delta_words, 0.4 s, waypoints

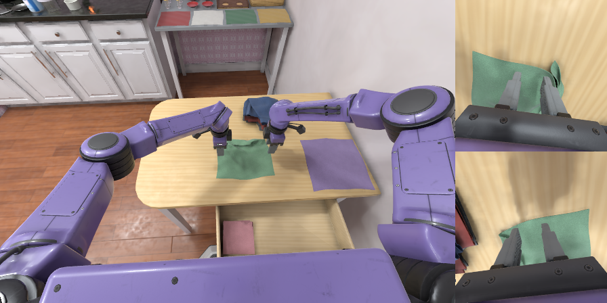R 185 673 446, 0 100 0, 4 0 -100, 36. L -31 672 433, -1 100 0, -5 0 100, 35. Base. Head -3 58. Camera 1523, 0 85 53, 100 0 0

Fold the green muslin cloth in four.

R left 8 down 30 away 3 tipaway 0 L right 2 down 30 away 6 tipaway 0
